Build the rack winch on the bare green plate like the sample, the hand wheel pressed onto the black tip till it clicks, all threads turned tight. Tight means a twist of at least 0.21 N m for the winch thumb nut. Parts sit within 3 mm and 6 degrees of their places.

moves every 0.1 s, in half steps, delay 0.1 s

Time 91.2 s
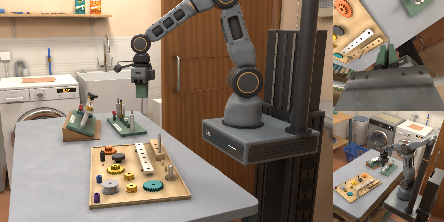C515 R475568572501600499519501598007e550479566

R454482596503496500500
R454486596
R454492596500496500500
R454502596500496500500
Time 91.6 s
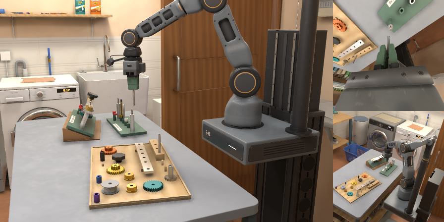C515 R465565593501600499516501599007e541483572

R456514595
R461542581501498502500
R469566563
R483574535500498500500
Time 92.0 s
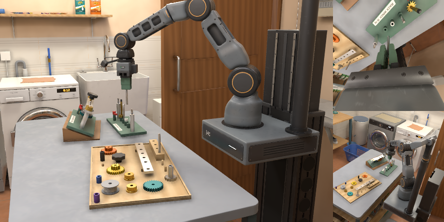C515 R457573608500600499515501599007e530491581

R496568511
R500550500
R499528498
hold
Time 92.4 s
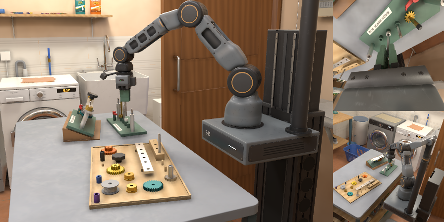C515 R457584609500600499514501599007e526495583

hold
R502500499
hold
hold
R500504500
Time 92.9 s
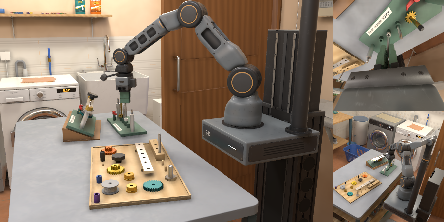C515 R457584609500600499514501599007e526495583

R501508502
R503510500
R502514499
R499518498
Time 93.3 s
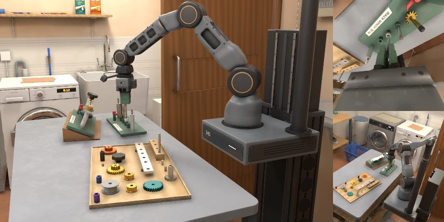C515 R457586609500600499514501599007e525495583

R500522500
R500520500
R500516500
R500516500
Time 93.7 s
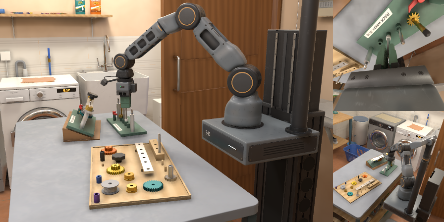C515 R457591609500600499514501599007e524497584

R500516500
R500512500
R500506500
hold
